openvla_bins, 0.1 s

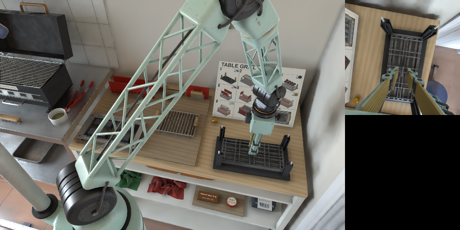R 367 146 1168, 6 69 73, -22 72 -66, 30. Base. Camera 1054, -5 -69 -72

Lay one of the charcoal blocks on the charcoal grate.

120 121 123 128 126 125 70 128 128 128
